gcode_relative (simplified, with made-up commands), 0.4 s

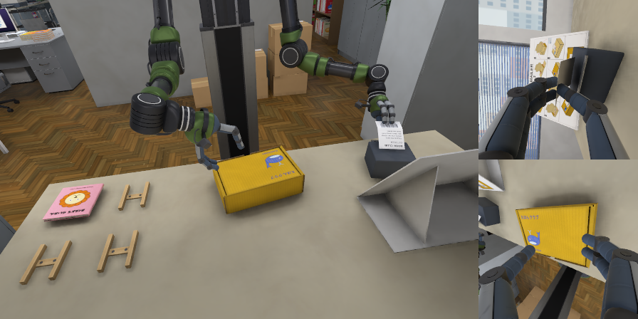R 646 -79 179, -9 46 -88, 16 -87 -47, 72, tips 0 -45 146, 12 44 147, -12 44 147. L 508 481 121, 96 -28 -4, -4 2 -100, 0, tips 0 5 145, 12 -8 146, -12 -7 147. Base. Camera 1224 -76 595, -79 4 -61, 12 99 -8

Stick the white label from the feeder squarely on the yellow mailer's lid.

T1 G91 G1 X0.0 Y0.0 Z0.0 A0.0 B0.0 C0.0 S73.0
T2 G91 G1 X6.3 Y-54.9 Z29.6 A0.1 B1.0 C2.9 S0.0
